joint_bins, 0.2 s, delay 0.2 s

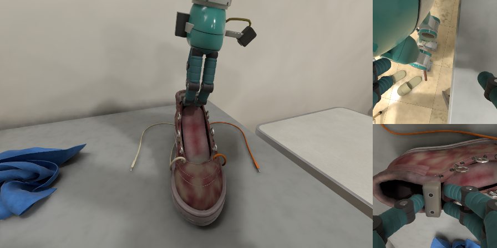R joints 83 49 -65 99 80 -82 -109, 503 -94 948, 17 13 -98, -98 8 -16, 21, tips 0 -20 145, 12 18 146, -12 17 146. L joints 107 -17 -83 77 107 -100 -54, 152 -155 903, -12 45 -89, 97 22 -2, 100, tips 0 59 146, 12 -58 147, -12 -57 147. Torso joints 479. Base. Head -12 30. Camera 197 -19 1059, 85 -18 -49, -21 -98 0

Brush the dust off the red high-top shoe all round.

128 128 128 128 128 128 128 73 128 129 128 128 128 128 128 128 128 128 128 128 128 128 128 128 203 128 128 128 128 128 128 128 128 128 128 128 128 128 128 128
